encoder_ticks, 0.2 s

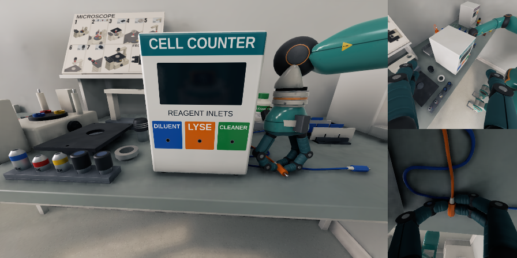R joints 88 59 -70 103 -96 86 -38, 475 -178 1, -9 -2 -100, 20 -98 0, 10, tips 0 -15 130, 12 11 131, -12 11 131. L joints 15 94 57 119 -51 75 -97, 381 260 415, 46 -67 -58, -82 -57 0, 126, tips 0 75 145, 12 -74 147, -12 -74 147. Torso joints 408. Base. Camera 192 5 198, 94 5 -33, 5 -100 0
3053,2722,1248,3219,959,3025,1612,10,0,-15,130,12,11,131,-12,11,131,2218,3118,2702,3405,1465,2900,944,126,0,75,145,12,-74,147,-12,-74,147,408,0,0,2048

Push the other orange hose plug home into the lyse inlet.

3053,2722,1248,3220,959,3024,1612,10,0,-18,130,12,6,131,-12,12,130,2218,3118,2702,3405,1465,2900,944,126,0,75,145,12,-74,147,-12,-74,147,408,0,0,2048
